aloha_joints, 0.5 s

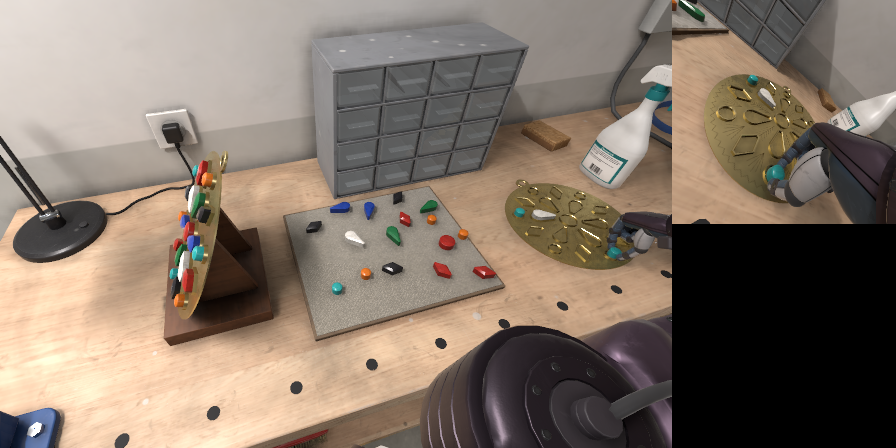R joints 99 123 -117 47 132 -46 -55, 36 -737 905, 0 0 -100, 78 -62 0, 7, tips 13 25 104, 13 51 105, 6 37 53, -9 35 47, -19 35 42. Torso joints 684. Base. Head -43 46. Camera 107 -59 1406, 51 -47 -72, -68 -73 0
[1.723, 2.152, -2.048, 0.815, 2.301, -0.806, -0.967, 0.08, 0.013, 0.025, 0.104, 0.013, 0.051, 0.105, 0.006, 0.037, 0.053, -0.009, 0.035, 0.047, -0.019, 0.035, 0.042, 0.684, 0.000, 0.000, 0.000, -0.751, 0.805]

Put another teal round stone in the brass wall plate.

[1.734, 2.151, -2.057, 0.809, 2.300, -0.805, -0.972, 0.00, 0.014, 0.039, 0.100, 0.015, 0.037, 0.100, 0.006, 0.037, 0.054, -0.009, 0.035, 0.047, -0.018, 0.035, 0.042, 0.684, 0.000, 0.000, 0.001, -0.749, 0.805]
